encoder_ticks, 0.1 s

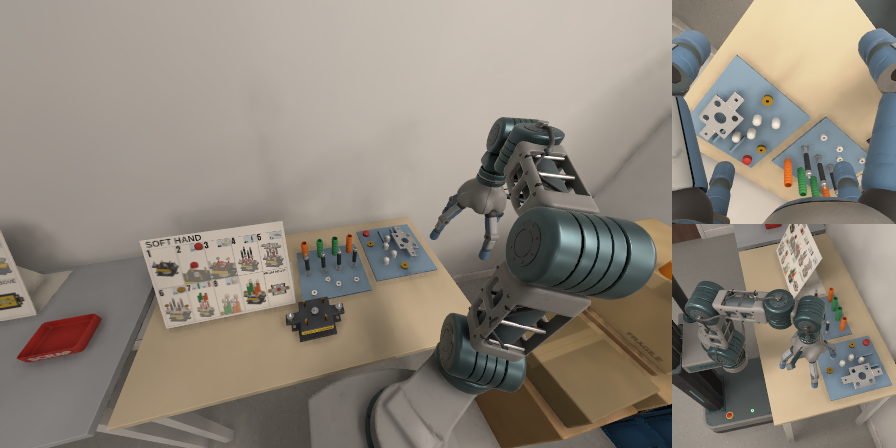R joints 63 -37 -4 94 -2 90 -115, 410 -282 316, 0 0 -100, -1 100 0, 154, tips 0 -86 158, 87 0 158, 0 87 158, -87 0 158. Torso joints 587. Base. Camera 23 149 747, 74 -13 -67, -17 -99 0
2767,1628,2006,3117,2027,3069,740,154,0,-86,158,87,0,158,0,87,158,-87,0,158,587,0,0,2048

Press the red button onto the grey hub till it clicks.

2728,1620,2046,3117,2043,3029,754,138,0,-76,157,77,0,158,0,77,158,-77,0,158,587,0,0,2048
